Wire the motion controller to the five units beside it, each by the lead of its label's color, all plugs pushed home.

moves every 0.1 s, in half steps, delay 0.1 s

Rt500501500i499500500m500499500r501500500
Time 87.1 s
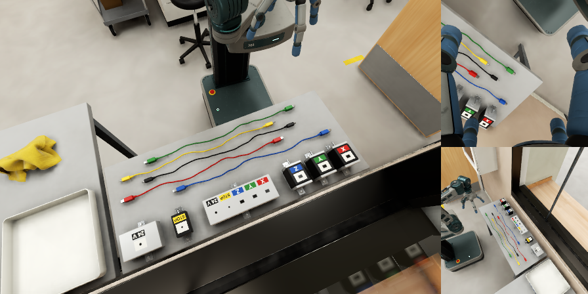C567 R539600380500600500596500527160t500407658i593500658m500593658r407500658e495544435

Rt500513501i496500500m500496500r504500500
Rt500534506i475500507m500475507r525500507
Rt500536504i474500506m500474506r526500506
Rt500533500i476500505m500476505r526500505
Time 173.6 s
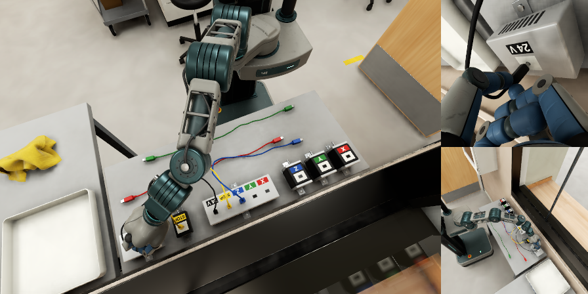C567 R433655241446572456563500423000t500484659i483500622m500502654r523500594e491586333

R498506500
R498510500
R500514502
R500516502t500508499m500507503
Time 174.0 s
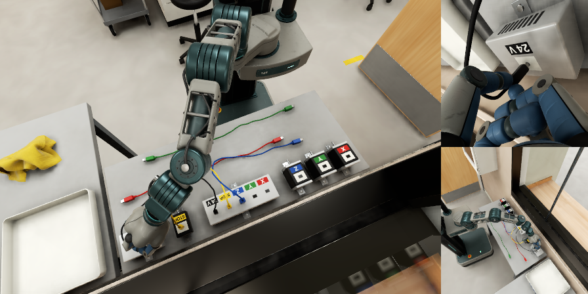C567 R433656241446572456563500423000t500484658i483500622m500502653r523500594e491587332

R500520502t500513499m500510505
R500524500t500513499m500513506
R500526500502500498500t500514497m500510505
R500528502t500507497m500504503
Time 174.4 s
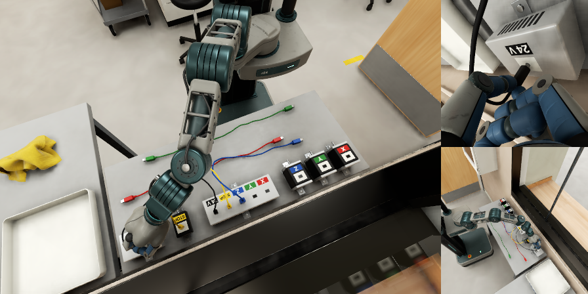C567 R433656241445571455563500422000t500494658i483500622m500511657r523500594e491587332

R500528502t500499498m500495499
R500528500
hold
Rt500488502
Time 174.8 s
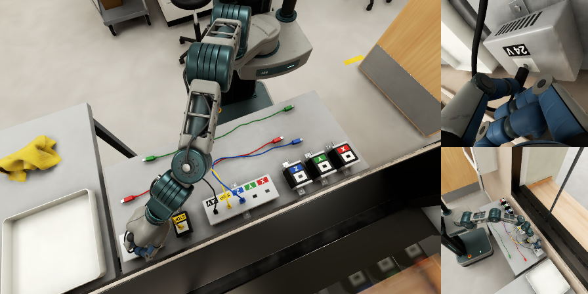C567 R434657241446570454563499423000t500494656i483500622m500513658r523500594e491587332

Rt500484503
Rt500482503
Rt500496501m500498499
Rt500507499m500496498
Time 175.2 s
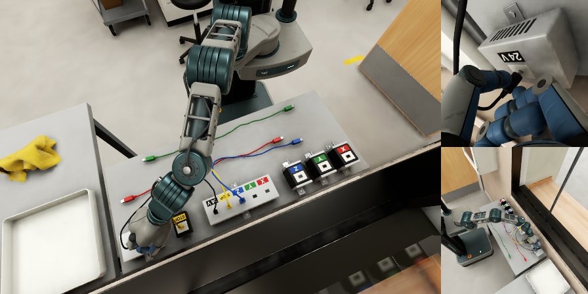C567 R434660241446572456563500423011t500479659i483500622m500509657r523500594e491588332

Rt500511499m500495498
Rt500508499m500494497
Rt500511497m500493496
Rt500514495m500492496
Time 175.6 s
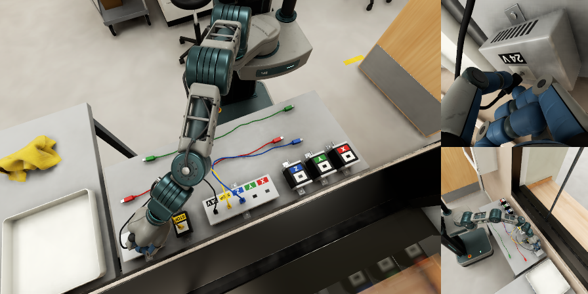C567 R433660241446572456563500422004t500484659i483500622m500508656r523500594e491588332

Rt500515493
Rt500514493m500491496
Rt500512493
Rt500507494
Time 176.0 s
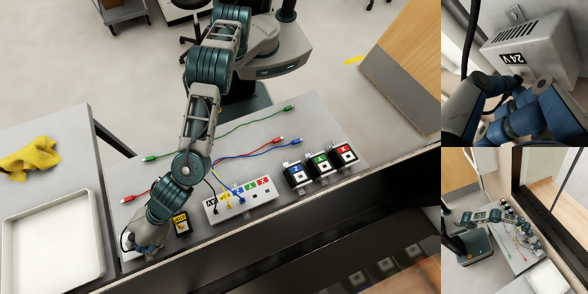C567 R433660241446572456563500422000t500492657i483500622m500509657r523500594e491588332

hold
hold
Rt500495501m500497497
Rt500487498m500509500
Rm500509500
